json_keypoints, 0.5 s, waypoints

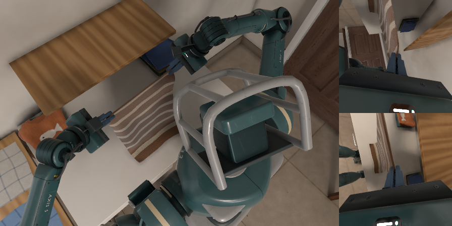R 358 -109 1212, 36 40 -84, 92 1 40, 3. L 356 145 1208, 25 -78 -57, 92 1 39, 3. Base. Camera 2 221 1891, 32 -29 -90, -66 -75 1
{"right": {"points": [314.5, -156.9, 1313.5, 347.4, -108.8, 1208.0, 368.3, -108.6, 1217.0]}, "left": {"points": [326.3, 239.5, 1276.5, 366.7, 145.4, 1212.9, 345.8, 145.2, 1204.0]}, "base": [0.0, 0.0, 0.000]}

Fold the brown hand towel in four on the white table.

{"right": {"points": [339.1, -157.0, 1266.5, 387.1, -108.8, 1167.2, 404.2, -108.6, 1177.6]}, "left": {"points": [355.0, 241.5, 1231.0, 402.4, 147.6, 1172.4, 385.2, 147.4, 1162.2]}, "base": [0.0, 0.2, 0.000]}
